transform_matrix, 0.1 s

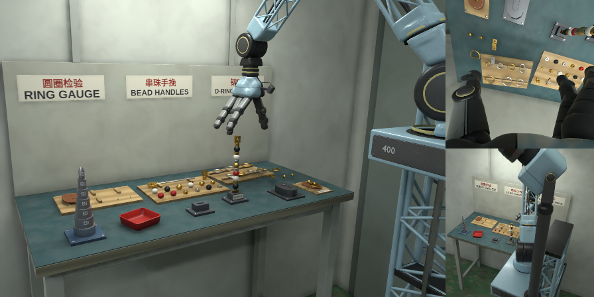R 251 -586 1034, 0 0 -100, 96 28 0, 152, tips 0 -93 176, 30 123 158, 0 90 178, -30 124 158. Base. Camera 975 553 1257, -47 -86 -22, -88 48 3
matrix: -0.277 0.961 0.005 0.251 0.961 0.277 -0.001 -0.586 -0.003 0.004 -1.000 1.034; gripper: 0.152; thumb: 0.000 -0.093 0.176; index: 0.030 0.123 0.158; middle: 0.000 0.090 0.178; ring: -0.030 0.124 0.158
base: 0.000 0.000 0.000

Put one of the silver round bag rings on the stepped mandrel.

matrix: -0.277 0.961 0.005 0.250 0.961 0.277 -0.001 -0.593 -0.003 0.004 -1.000 1.027; thumb: 0.000 -0.087 0.176; index: 0.030 0.125 0.156; middle: 0.000 0.085 0.178; ring: -0.030 0.125 0.157
base: 0.000 0.000 -0.001
